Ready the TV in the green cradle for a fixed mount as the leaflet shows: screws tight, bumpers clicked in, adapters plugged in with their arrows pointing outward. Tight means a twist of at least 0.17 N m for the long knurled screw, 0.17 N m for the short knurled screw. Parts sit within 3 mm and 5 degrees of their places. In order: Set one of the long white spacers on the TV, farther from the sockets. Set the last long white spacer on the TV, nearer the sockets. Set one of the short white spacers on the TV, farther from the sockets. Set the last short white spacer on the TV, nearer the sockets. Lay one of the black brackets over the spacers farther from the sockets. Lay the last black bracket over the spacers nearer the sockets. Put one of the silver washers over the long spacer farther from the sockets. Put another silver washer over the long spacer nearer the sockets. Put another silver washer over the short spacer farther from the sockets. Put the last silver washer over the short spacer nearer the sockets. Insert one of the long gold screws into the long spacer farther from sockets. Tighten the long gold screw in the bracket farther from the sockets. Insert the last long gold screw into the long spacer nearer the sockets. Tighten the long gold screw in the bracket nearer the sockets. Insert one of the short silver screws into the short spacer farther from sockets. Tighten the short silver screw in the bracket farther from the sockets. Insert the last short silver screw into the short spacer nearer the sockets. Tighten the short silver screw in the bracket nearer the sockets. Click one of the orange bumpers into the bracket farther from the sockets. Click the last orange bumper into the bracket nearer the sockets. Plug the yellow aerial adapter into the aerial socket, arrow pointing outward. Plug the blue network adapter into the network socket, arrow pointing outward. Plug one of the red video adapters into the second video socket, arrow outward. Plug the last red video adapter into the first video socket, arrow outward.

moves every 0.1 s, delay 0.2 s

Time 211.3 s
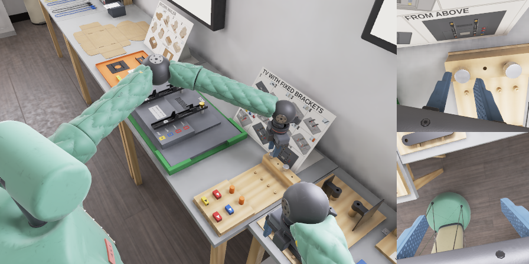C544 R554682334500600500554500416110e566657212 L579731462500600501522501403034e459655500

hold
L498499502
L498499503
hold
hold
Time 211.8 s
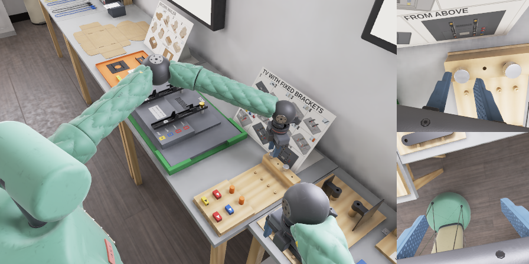C544 R554682334500600500554500416110e566657212 L579731463500600501522501403034e459655500

hold
L498505499
L498512499
L499514500
L499511500
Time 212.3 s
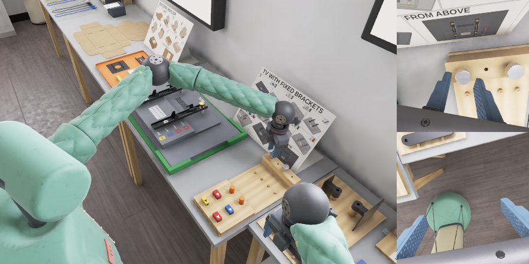C544 R554682334500600500554500416110e566657212 L579733463500600501522501402034e459655500

hold
L498501500
hold
L499499500499500499480
Le505502497
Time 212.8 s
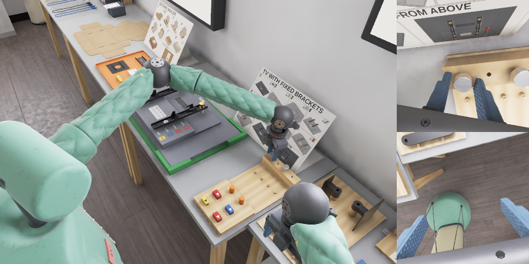C544 R554682334500600500554500416110e566657212 L579737463500600501522501403034e460658500

L499499500500500500500
L499498500
hold
hold
L498498500
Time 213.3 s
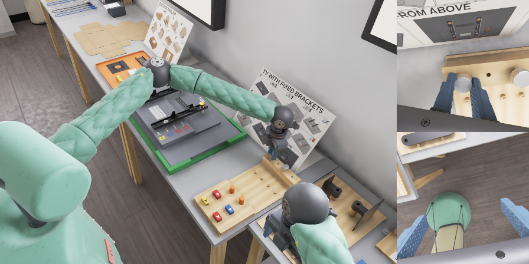C544 R554682334500600500554500416110e566657212 L579737463500600500522500402023e460658500

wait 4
L499498500
hold
hold
L499485500
L498471500
L495458502e500485498
L490453505500499500500e495481500
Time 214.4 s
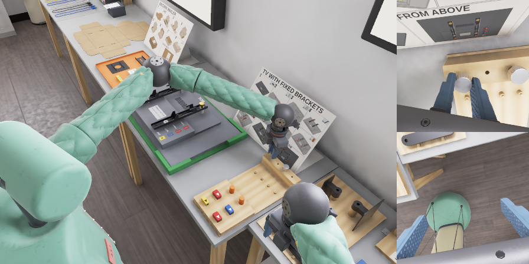C544 R554682334500600500554500416110e566657212 L579731463500600500522500402023e459655500

L481457512500494500500e486483505
L471471518500488500500e476491511
L462484524500484500500e469496515
L456493528499481500500e463498517
L453498530499481500500
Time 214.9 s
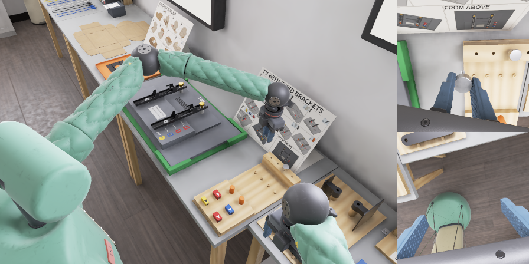C544 R554682334500600500554500416110e566657212 L569714469501600501534501406023e450647504

L453499529500481501500
L453499530500481501500e459504514
L452498530500481500500e456504513
L452498530500481500500e456504511
L452500530500481500500e457505509
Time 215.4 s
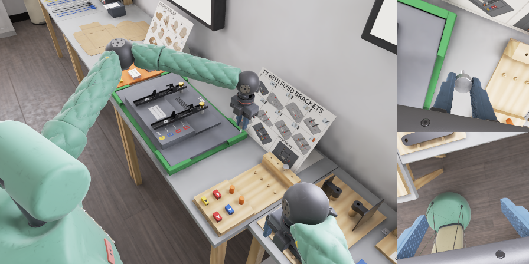C544 R554682334500600500554500416110e566657212 L545713485500600500566500424023e424646514

L453499530499481500500e458506507
L453499531499481500500e455509506
L452499530500481500500e457510504
L453499529500481501500e458508502
L453498529500481501500e459507500
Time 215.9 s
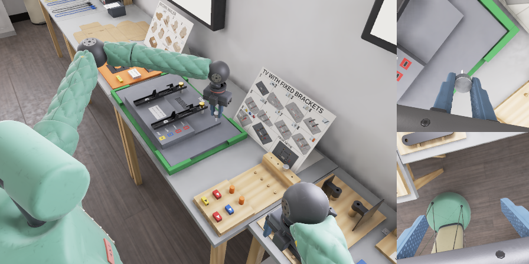C544 R554682334500600500554500416110e566657212 L519714502501600500588499453023e396648520

L452498531500481500500e457511499
L453499529500482500500e459510497
L453499529500481500500
L453498529500481501500
L453498529500481501500
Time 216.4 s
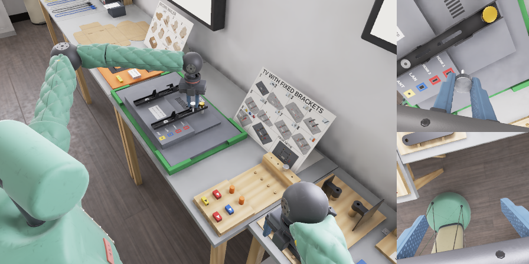C544 R554682334500600500554500416110e566657212 L491714521501600500600499491023e364655519

L453499530501481500500
L453499530501481500500
L454498528500481500500
L453498529500481501500
L453498529500481501500
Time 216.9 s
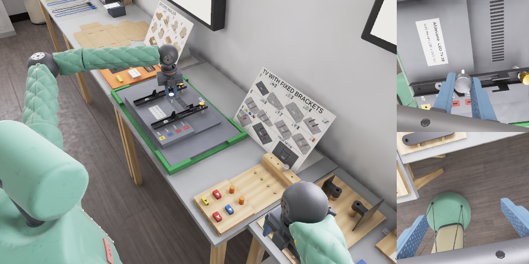C544 R554682334500600500554500416110e566657212 L468714536501600500597499523023e345662515

L453498529500481500500
L456498527501482500500
L458499526501483500500
L471504518500488500500
L484508509500493500500
